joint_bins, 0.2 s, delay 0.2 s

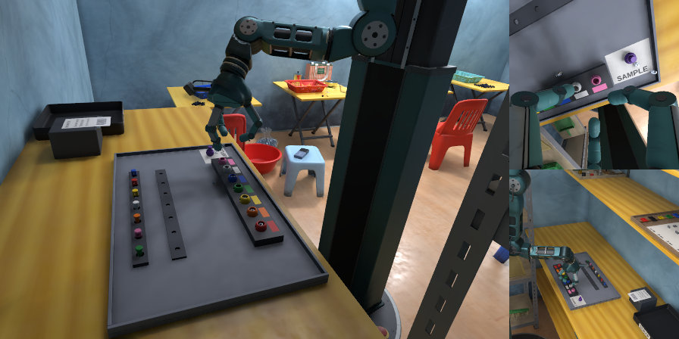R joints 40 -13 106 37 -76 112, 313 -112 87, 0 0 -100, -91 -42 0, 53, tips 0 -43 149, 27 15 138, -27 16 138. Torso joints 826. Base. Camera 671 536 394, -50 -74 -46, -84 54 5

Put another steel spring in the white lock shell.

138 130 126 130 123 122 43 128 132 128 126 127 128 130 126 128 128 128 128 128
